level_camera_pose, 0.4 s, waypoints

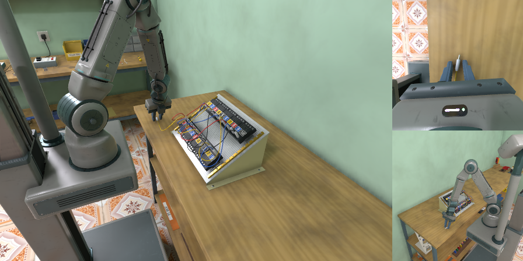R -183 549 951, -19 93 32, 86 0 51, 24. Base. Camera 564, 1 55 84, 100 -1 0
R454637488481593532586500551024 B500500500

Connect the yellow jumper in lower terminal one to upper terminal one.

R454637487481593532586500551000
